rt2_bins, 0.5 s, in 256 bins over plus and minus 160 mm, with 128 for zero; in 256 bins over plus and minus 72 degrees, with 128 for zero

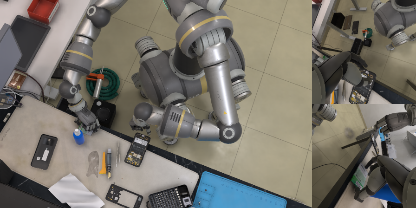R 611 191 9, 32 28 -91, -68 73 -1, 40, tips 13 3 98, 12 74 98, 5 37 62, -8 34 56, -18 33 50. L 401 306 51, -14 50 -86, -24 82 52, 29, tips 12 -19 104, 20 -60 105, 5 -60 105, -8 -34 56, -18 -33 50. Camera 702 839 1802, -20 -33 -92, -91 40 6

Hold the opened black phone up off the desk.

0 128 128 128 128 128 128 120 128 128 128 128 129 128 128 128 128 128 128 128 128 128 128 116 118 120 171 138 74 165 128 128 128 128 128 128 128 128 128 128 128 128 128 128 128
